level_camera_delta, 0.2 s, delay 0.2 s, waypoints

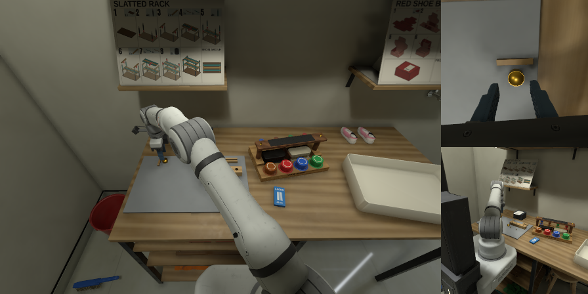R -278 665 641, 0 100 0, -6 0 100, 42. Base. Head 0 44. Camera 733, 0 69 72, 100 0 0

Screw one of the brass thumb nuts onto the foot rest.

R501521503 B501500500
